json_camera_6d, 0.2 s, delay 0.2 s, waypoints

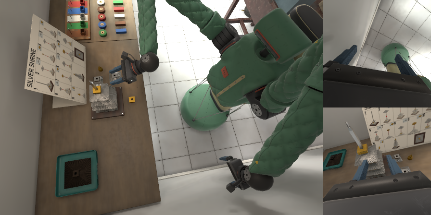R -244 -151 727, -91 26 32, -17 -94 29, 54. L 328 312 720, -8 30 95, -38 -89 25, 110. Base. Camera 880, 9 -30 -95
{"right": {"position": [-0.244, -0.151, 0.727], "rotation": [-0.376, -0.211, -0.902, -0.166, -0.943, 0.290], "gripper": 0.054}, "left": {"position": [0.328, 0.312, 0.720], "rotation": [-0.922, 0.338, -0.189, -0.378, -0.892, 0.248], "gripper": 0.110}, "base": [0.000, 0.000, 0.000]}

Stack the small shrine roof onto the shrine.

{"right": {"position": [-0.246, -0.184, 0.773], "rotation": [-0.384, -0.204, -0.900, -0.167, -0.944, 0.285], "gripper": 0.054}, "left": {"position": [0.327, 0.312, 0.720], "rotation": [-0.922, 0.338, -0.189, -0.378, -0.892, 0.248], "gripper": 0.110}, "base": [0.000, 0.000, 0.000]}
